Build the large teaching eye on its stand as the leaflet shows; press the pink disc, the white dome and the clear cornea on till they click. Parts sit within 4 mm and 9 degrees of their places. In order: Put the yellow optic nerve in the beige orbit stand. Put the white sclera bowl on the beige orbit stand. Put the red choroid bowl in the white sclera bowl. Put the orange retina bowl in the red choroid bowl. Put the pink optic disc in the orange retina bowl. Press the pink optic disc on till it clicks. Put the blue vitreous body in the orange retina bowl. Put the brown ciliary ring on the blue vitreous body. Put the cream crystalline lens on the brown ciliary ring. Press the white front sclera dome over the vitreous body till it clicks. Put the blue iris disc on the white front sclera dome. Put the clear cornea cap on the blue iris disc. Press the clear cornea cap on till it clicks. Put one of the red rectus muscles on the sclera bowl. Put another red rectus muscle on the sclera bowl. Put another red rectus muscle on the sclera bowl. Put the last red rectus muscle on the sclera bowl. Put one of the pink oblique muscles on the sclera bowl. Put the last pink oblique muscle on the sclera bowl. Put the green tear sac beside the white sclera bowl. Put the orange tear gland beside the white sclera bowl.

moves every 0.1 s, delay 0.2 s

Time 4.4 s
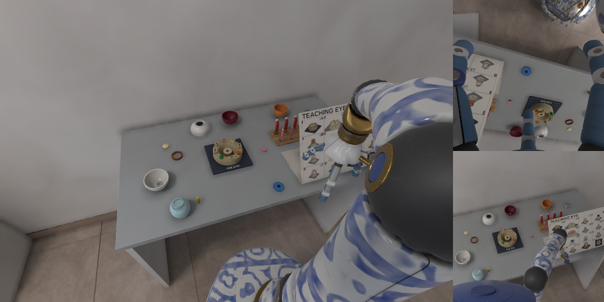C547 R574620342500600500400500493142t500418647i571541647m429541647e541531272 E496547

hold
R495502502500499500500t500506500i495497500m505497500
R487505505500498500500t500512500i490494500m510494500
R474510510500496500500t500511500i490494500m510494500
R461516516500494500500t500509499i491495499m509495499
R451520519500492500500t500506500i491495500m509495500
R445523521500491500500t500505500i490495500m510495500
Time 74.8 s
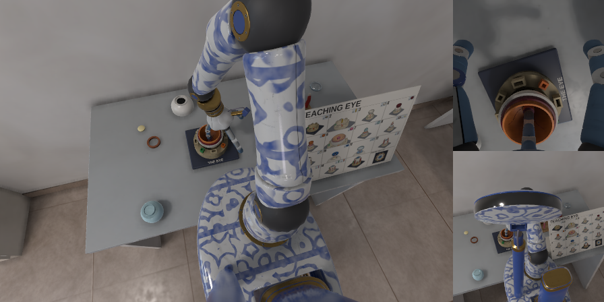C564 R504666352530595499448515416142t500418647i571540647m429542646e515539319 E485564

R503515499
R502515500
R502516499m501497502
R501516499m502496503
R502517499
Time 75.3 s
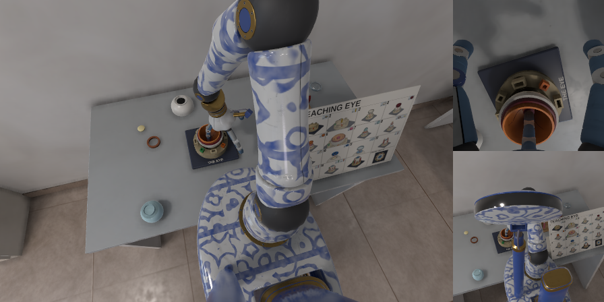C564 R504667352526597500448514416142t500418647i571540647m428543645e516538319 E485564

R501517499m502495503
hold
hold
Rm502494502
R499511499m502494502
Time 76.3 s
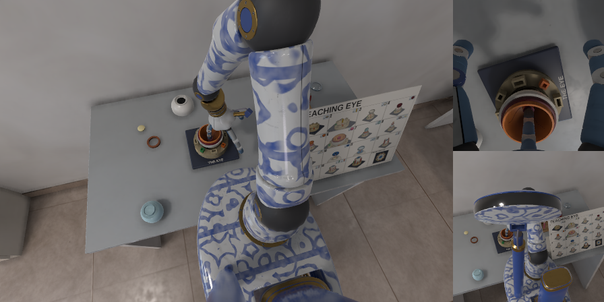C564 R505666351527596499448514416142t500418647i571540647m430540648e517538318 E485564

R500473500m499504498
R500479501m499504498
R500488500
hold
hold
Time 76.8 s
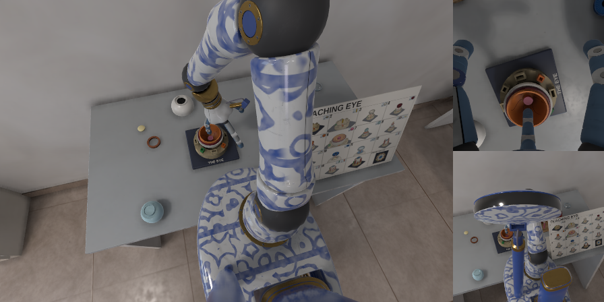C564 R504655351534594498449517416142t500418647i571541647m430540647e517535311 E485564

hold
hold
R500498500t500503500i498499500m503499500
R499494499t500509500i493496500m508496500
R492489492500500501500t500512500i490495500m510494500
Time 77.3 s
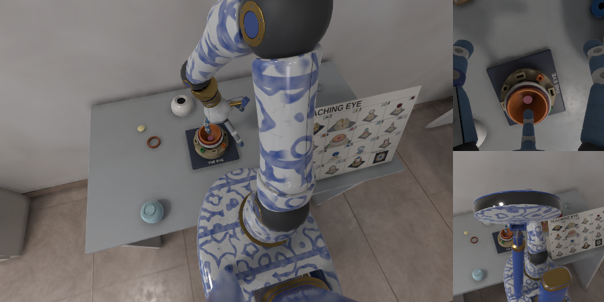C564 R504654351535594498449517416142t500418647i571541647m430541647e517534311 E485564

R483486483500500503500t500511500i490495500m510494500
R471492472501500505500t500508500i491495500m510494500
R463500463500500506500t500506500i491495500m510494500
R458505459500500506500t500505500i491495500m510494500
R457508458500500507500t500505500i491495500m510494500
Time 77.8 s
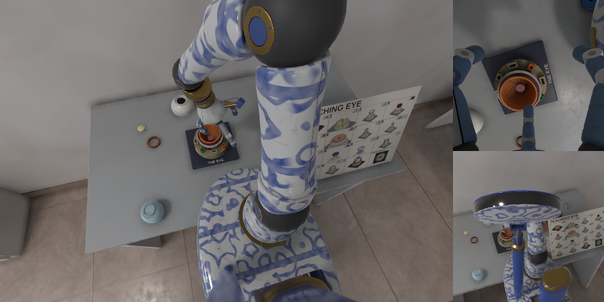C564 R497649345531595499448516416119t500432647i559534647m442533647e518532304 E485564

R457508457500500507500t500507500i491495500m509495500
R457508457499500507500t500508500i492495500m504498500
R456508457499501508500t500508500i497498500m503498500
R456509457500501508500t500508500i497498500
R456508457500500508500t500498500i497499500m503498500
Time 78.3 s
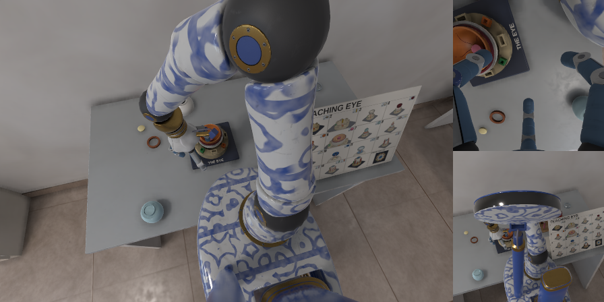C564 R475652323521598500447511416092t500442647i546527647m456526647e512531300 E485564

R456508457500500508500t500502500i490494499m510494499
R456510458500500507500i499499500m501500500
R457512458500500507500t500504500
R460516462500500507500t500504499i504502500
R466519467499500507500
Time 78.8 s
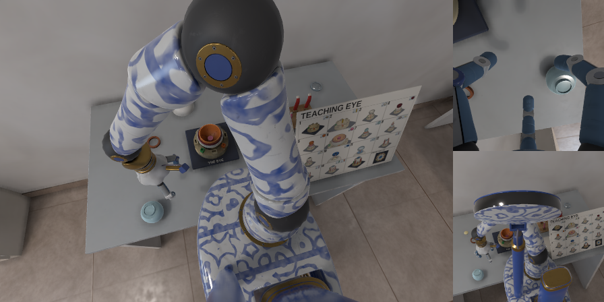C564 R452657301508600500445505416078t500447647i539522647m462522646e501534298 E485564

R478520478
R489518489500500503500m499500500
R496511496
hold
hold
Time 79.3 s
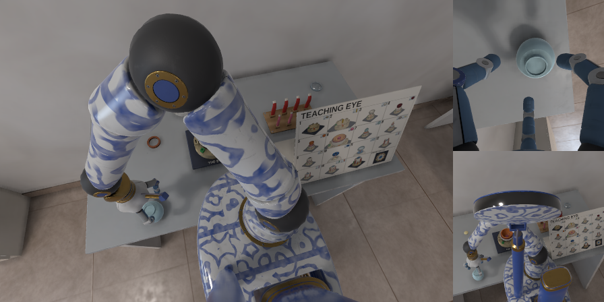C564 R438666287501600500445500416081t500451646i543524647m458524647e488540297 E485564

hold
R500505496
R501510493499500500500
R502515494
R502518497
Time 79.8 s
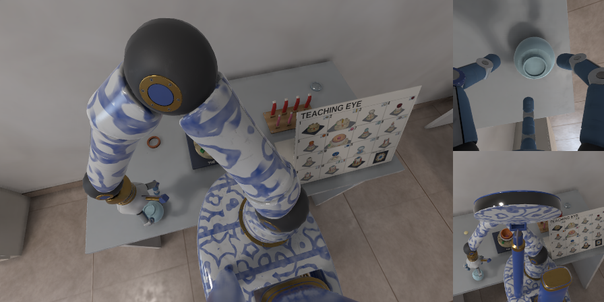C564 R437667286500600500445500416082t500451646i543524647m458524647e487541297 E485564

R501518498
R500515499
R500508500
hold
hold
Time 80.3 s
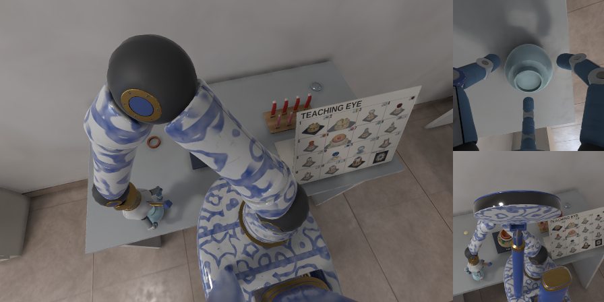C564 R438676284500600499445499416082t500451646i543524647m458524647e481545297 E485564

Rt500503501i498499500m502499500
Rt500505501i496498500m504498500
Rt500505500
Rt500505500i496498500m504498500
Rt500505500i496498500m504497500
Rt500505500i496497500m504497500
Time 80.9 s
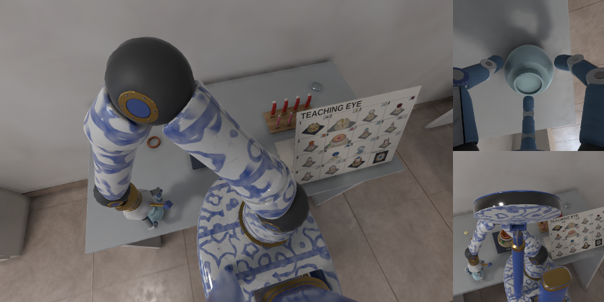C564 R438676284500600499445499416074t500456647i539523647m461523647e480545297 E485564

Rt500505500i495497500m505497500
Rt500506500i495497500m505498500
Rt500501500i499500500m501500500
Rt500505498i493496498m507496498
Rt500510497i487492496m513492496
Rt500514496i482489494m518489494
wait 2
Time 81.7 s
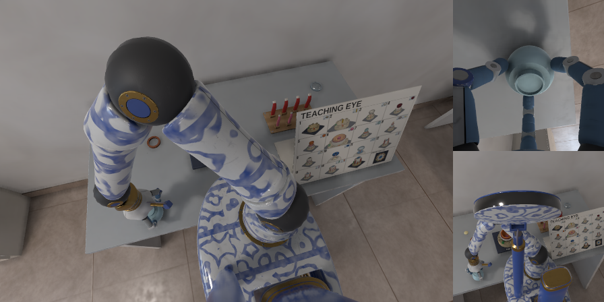C564 R438676284500600499445499416060t500463646i534520646m467519646e480545297 E485564

hold
R500495500
R501489501
R503479504
R506471508
R513467520
R521468531
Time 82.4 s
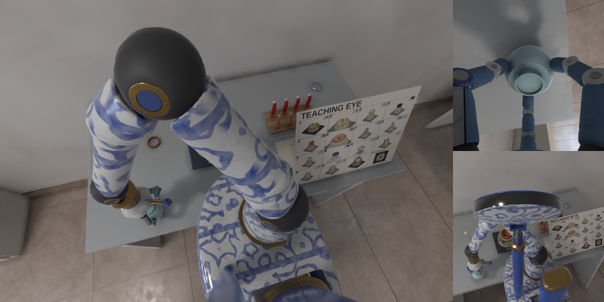C564 R438670285500600500445499416060t500463646i534519646m467519646e484543297 E485564

R528473539
R530478542
R531483544
R531487545
R531489546500500499500
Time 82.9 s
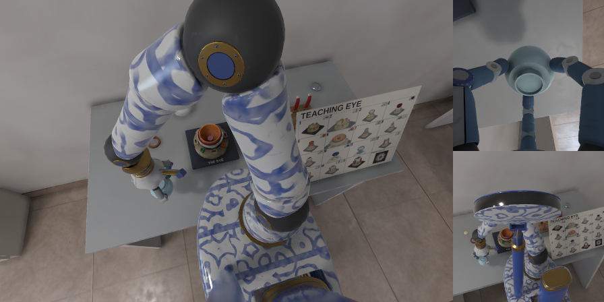C564 R451656303499600500445499416060t500463646i534519646m467519646e503533299 E485564

R532491546
R532491546
R532491546
R532491545
R531492545
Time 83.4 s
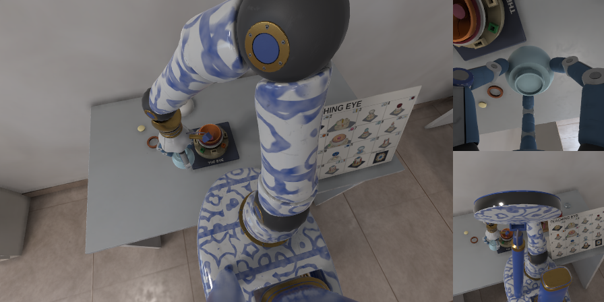C564 R467651327499600499445499416060t500463646i534519646m467519646e516530299 E485564

R531494545
R529497542
R522503532
R513509520
R506508509
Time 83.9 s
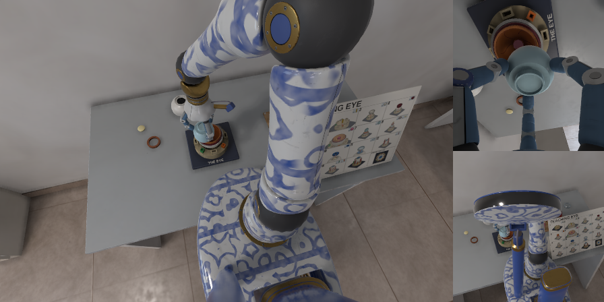C564 R483648349500600499445499416060t500463646i534519646m467519646e523531304 E485564

hold
R500499499500500500500
hold
hold
R501504501
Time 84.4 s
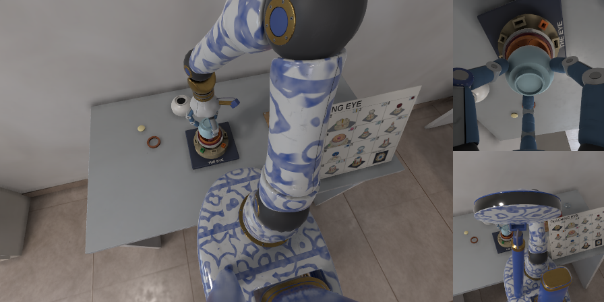C564 R486651353500600499445499416060t500463646i534519646m467519646e524532308 E485564

R501509501
R501511501
R501510500
R501513499
R500516500
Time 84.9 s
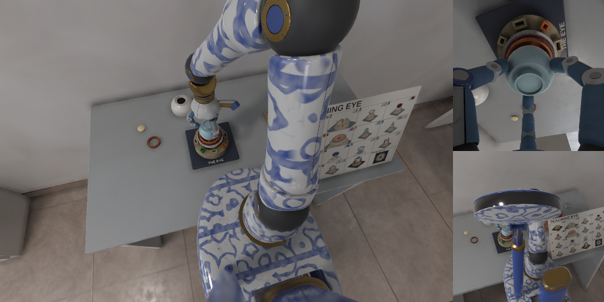C564 R486654353500600499445499416060t500463646i534519646m467519646e523533310 E485564

R500516500
R500512500
R500506500
R500502500
hold
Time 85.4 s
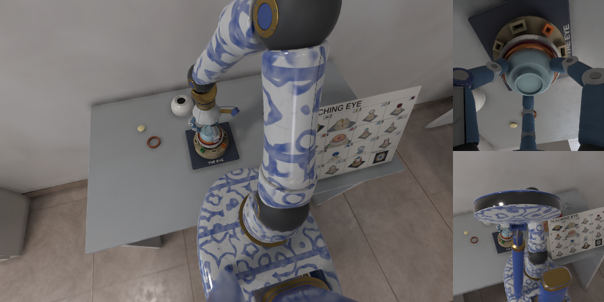C564 R486662353500600499445499416060t500463646i534519646m467519646e522536315 E485564

hold
Rt500507498i492495498m509495498
Rt500501500i500500501m501500500
Rt500499500i501500500m499500500
Rt500498500i501501500m499501500
Rt500498500i501501500m498501500
Rt500497500i502501500m498501500
Rt500493500i505503500m495503500
Rt500494500i505503500
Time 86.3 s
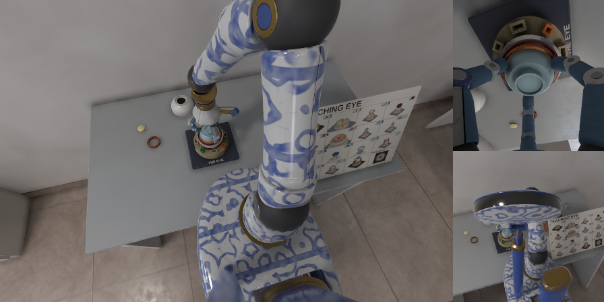C564 R486662353500600499445499416065t500460646i536520646m465520646e522536316 E485564

Rt500496500i503502500
hold
R500498500
R500495500
R500490500
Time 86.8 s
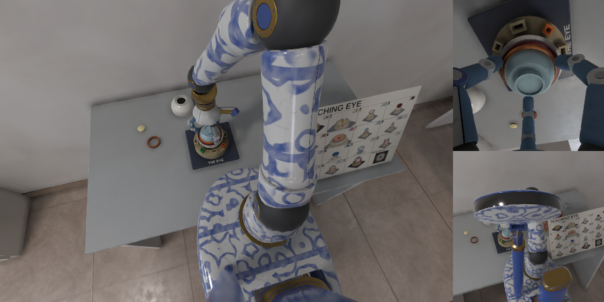C564 R486662353500600499445499416076t500454646i540523647m460523646e522536316 E485564

R500483500
R500479500
R500479500
R500485500
R500492500
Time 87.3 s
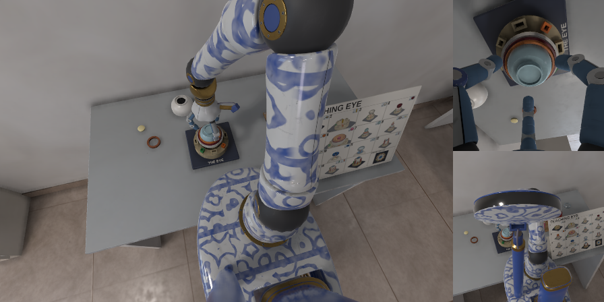C564 R486655353500600500445500416076t500454646i540523647m460523646e523534311 E485564

hold
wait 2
Rt500498501i501501501m498501501
Rt500489502i509505502m491505502
Rt500479503i520511502m480512502
Rt500470500i526515500m474515500
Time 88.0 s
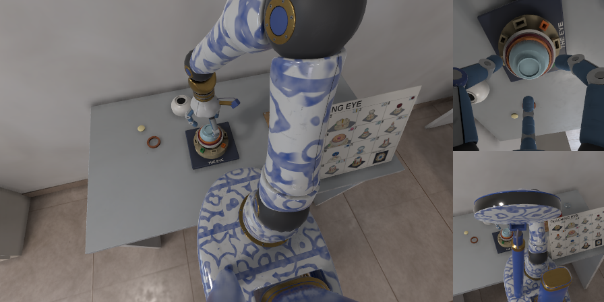C564 R486651353500600499445499416077t500454647i541523647m460523647e524532308 E485564

Ri522513498m477513498
Rt500486498
Rt500493498
hold
hold
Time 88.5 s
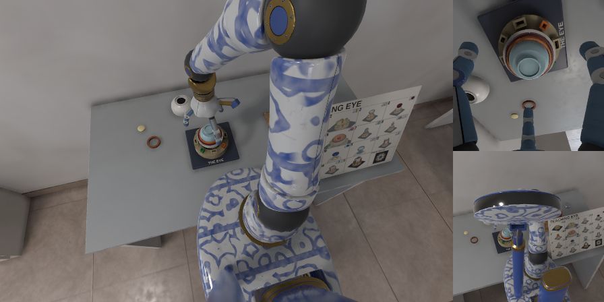C564 R486651353500600499445499416142t500422648i569540647m431540647e524532308 E485564

hold
R491498501t500510500i496498500m505498500
R479496502t500513500i491495500m510495500
R463495503t500512500i490494500m510495500
R451496503t500508500i491495500m509495500
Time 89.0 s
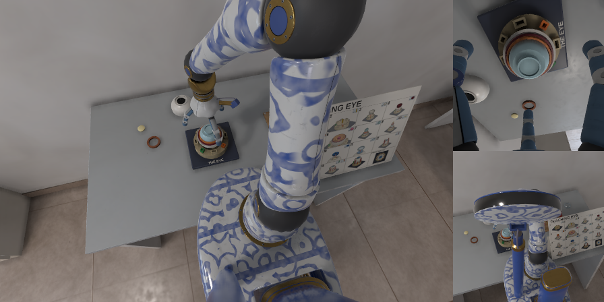C564 R484651353500600499445499416142t500420647i570540647m430540647e523533309 E485564

R441500504t500506500i491495499m509495499
R437506504501500500500t500505500i491495500m509495500
R437515504t500505500i491495500m509494500e460524522
R440524504t500506500i490494500m510494500e457529521
R445535504t500507500i490494500m510494500
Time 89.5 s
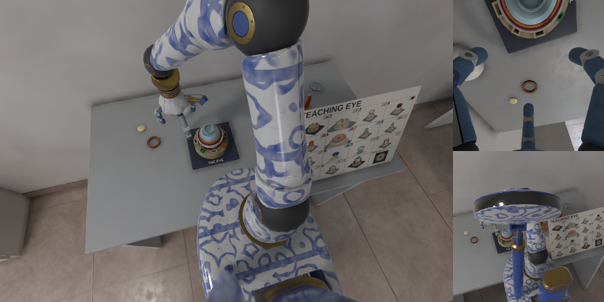C564 R459651355501600499445500416111t500436647i554531647m446532647e512539318 E485564

R451543504t500508500i490494500m510494500
R458546503t500508500i490494497m510494497
R466545502t500508500i490494493m510494493
R479537502t500508500i494497496m506497496
R490527502t500509498i496497494m504498494
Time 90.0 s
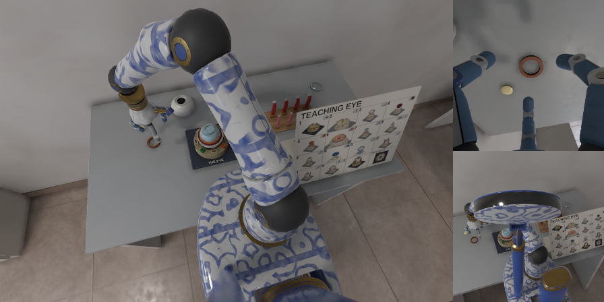C564 R432669357501600499445500416082t500446647i540523646m460523646e490558328 E485564

R497514501t500511493i498499497m502499497
Rt500504498i498499499m503499499
R501500500t500504501i493496497m507496497
Rt500502497i500500499m500500499
Rt500504497i499499500m501499500
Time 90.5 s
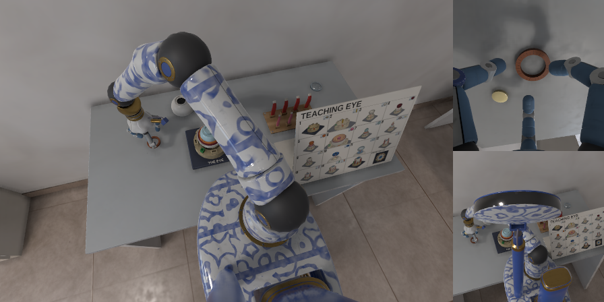C564 R425681357500600499445500416060t500460642i532518639m468519639e483567331 E485564

Rt500506497i497498500m503498500
R501504498t500500498i502501500m498501500
R502511495t500499498
R502517494t500498498m496502500
R501519496
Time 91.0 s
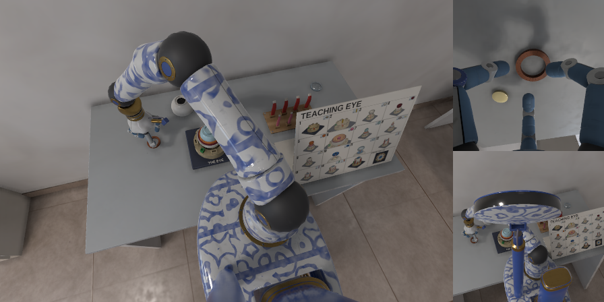C564 R425681357500600500445500416051t500465641i528516638m472516638e483567331 E485564

R501515498501500500500
R500507500
R500502500t500501499
hold
Rt500501500
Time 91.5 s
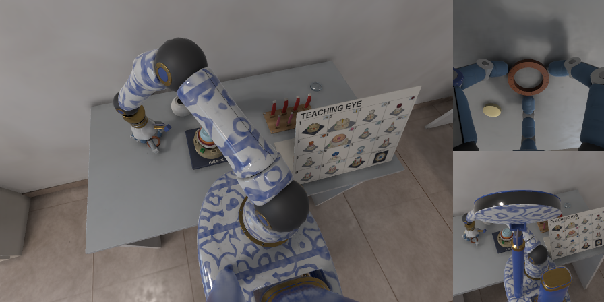C564 R426688355500600501445500416057t500463638i532518638m468518638e481570332 E485564

Rt500504497i495498495m504498495
R500503500t500505495
R500503500m504498495
R500502500t500502499i499499500m501499500
R501502500t500501503i495497500m505497500
Rt500504502i492495498m509495498
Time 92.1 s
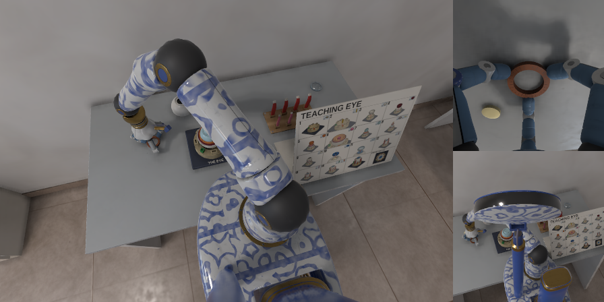C564 R426689355500600500445500416051t500467634i529517634m471517634e481571332 E485564

R501500500t500506501i490494497m510494497
R500496500t500506499
R500493499
R500490500
R500492500
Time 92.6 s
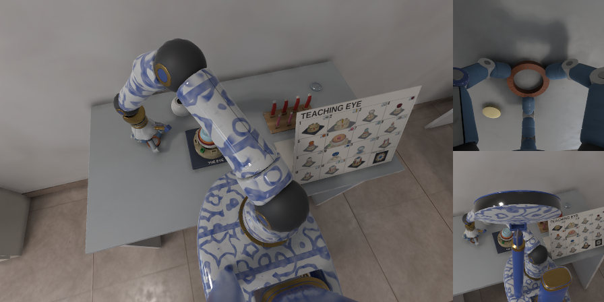C564 R426689355500600501445501416049t500467637i528516634m472516634e481570331 E485564

R500496500
hold
hold
R500497500
R501494500
R505483500
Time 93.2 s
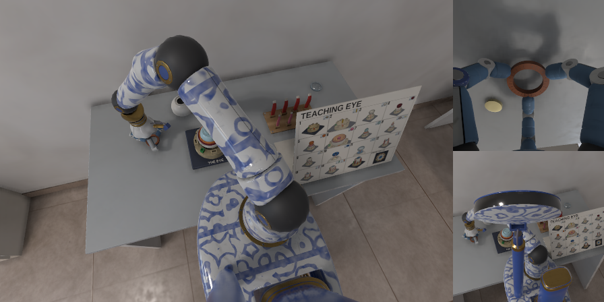C564 R426686355500600501445500416049t500467637i528516634m472516634e482569331 E485564

R510471500
R520458499
R529451498
R539451498
R546456498
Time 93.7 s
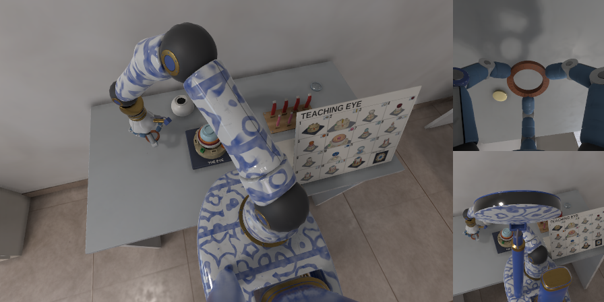C564 R430674355500600501445501416049t500467637i528516634m472516634e488560329 E485564

R553466498
R559475498
R563484497
R565491497498500499500
R562497497
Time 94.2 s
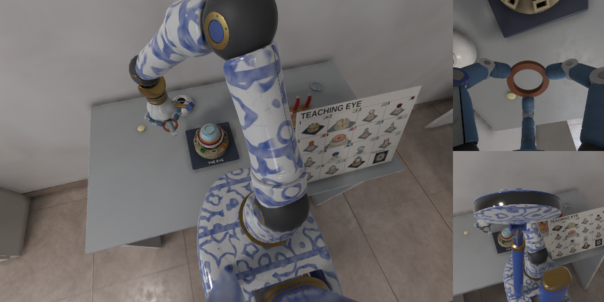C564 R455654354499600502445501416049t500467637i528516634m472516634e508541319 E485564

R556502498t500507497i492495497
R540507499
R523511499
R510509499
R503504500500500500500
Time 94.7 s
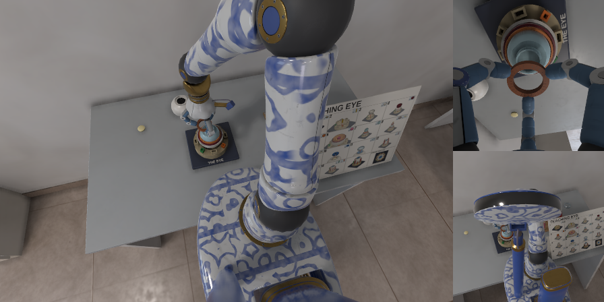C564 R483653353499600500445500416048t500467636i528516635m472516634e522533310 E485564

R501500500
hold
R500500500
R499502500
R499505500
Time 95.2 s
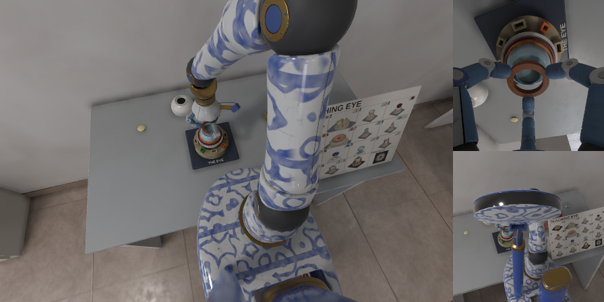C564 R486656353500600500445500416048t500467636i528516635m472516634e523534311 E485564

R500506500
R500506500
R500507499m508495498
R500509500
R500506500
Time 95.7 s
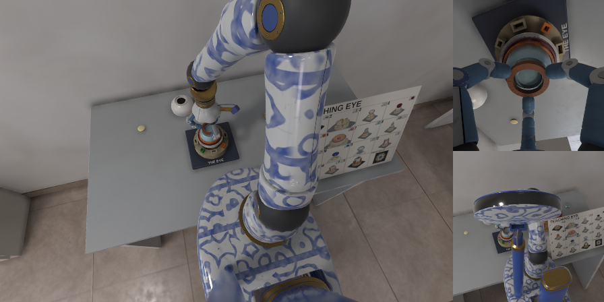C564 R486658353500600500445500416048t500467636i528516635m472516634e522534313 E485564

hold
hold
hold
Rt500506496i493497497m506496497
Rt500502499i498499499m502499499
Rt500499501i500500501m500500501
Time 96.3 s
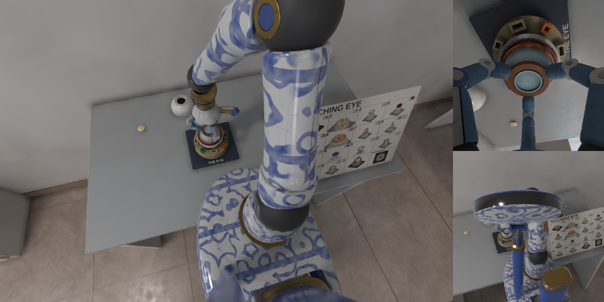C564 R486660353500600500445500416048t500467636i528516635m472516635e522535314 E485564

Ri501500502m499500502
Rt500498503i502500503m499501503
Rt500497504i502501504m498501504
hold
Rt500498502i501501502m499501501
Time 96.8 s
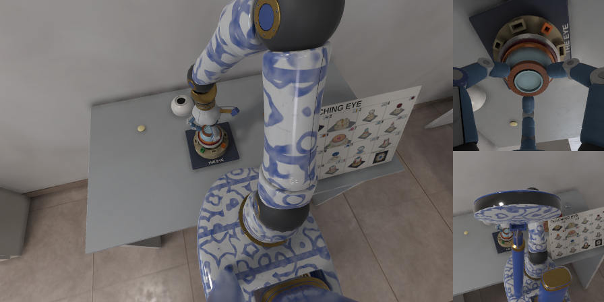C564 R486660353500600500445500416052t500466637i530517637m470517637e522535314 E485564

Rt500499500i501501501m499501500
R500497500t500499499i501501500
R500494500m499501500
R500490500
R500487500
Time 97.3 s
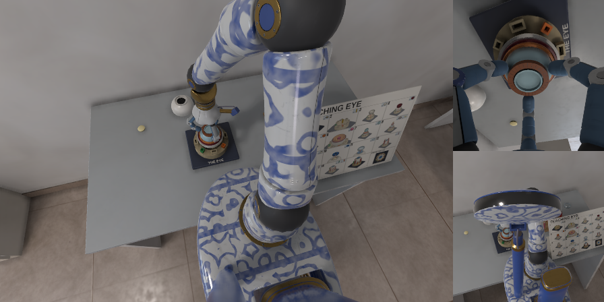C564 R486660352500600500445500416058t500463640i532518640m468518640e522535314 E485564

R500483500m499500500
R497480501
R483481505
R467486510
R452497514
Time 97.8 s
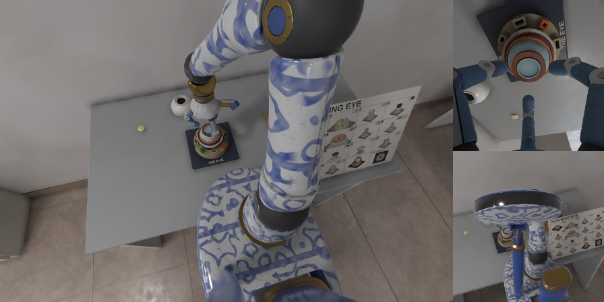C564 R485652353500600500445500416059t500462640i532519640m467519640e523533309 E485564

R444507515
R440513516
R440514516
R441515516501500500500
R441515516
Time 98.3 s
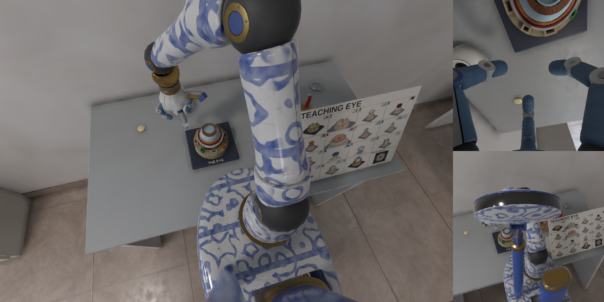C564 R458652360500600499445500416059t500462640i532519640m467519640e513540320 E485564

R441517516
R442519516
R443524515
R446529514
R456535512
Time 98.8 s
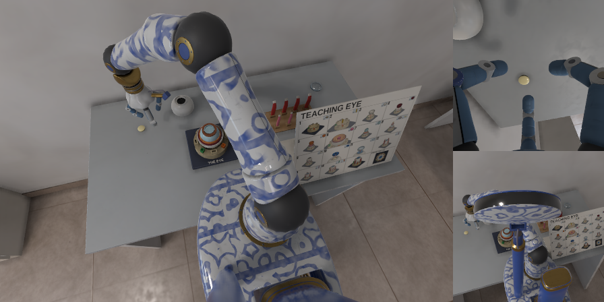C564 R428661369501600499445500416059t500462640i532519640m467519640e492559331 E485564

R467538510
R480533506
R490525503
R497513501
R500505501
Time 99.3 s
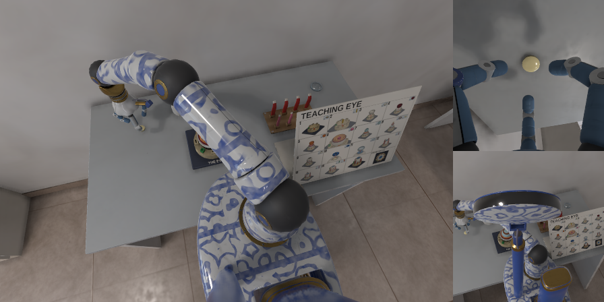C564 R410678373501600499445500416059t500462640i532519640m467519640e476584335 E485564

hold
hold
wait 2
R502505497t500504496i496498494m505498494
R502511495t500505494i492495493m509495493
R502516496i496498494m504498494
